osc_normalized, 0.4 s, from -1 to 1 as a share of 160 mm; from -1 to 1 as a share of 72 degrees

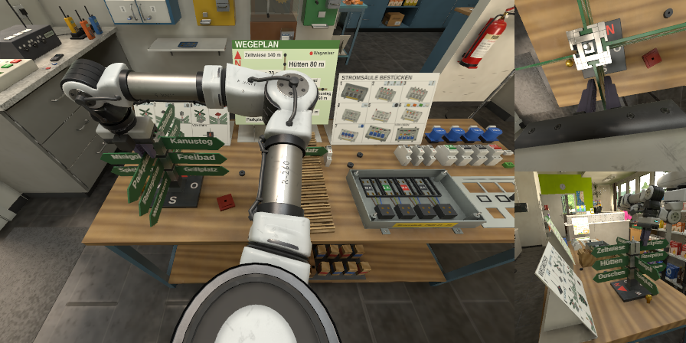R 657 297 1065, 21 0 -98, -1 -100 0, 15. Base. Camera 248 -1 1462, 65 -1 -76, -2 -100 0

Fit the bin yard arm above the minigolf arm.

[-0.020, -0.140, 0.278, 0.000, -0.002, 0.045, 0.72, 0.000, 0.000, 0.000]
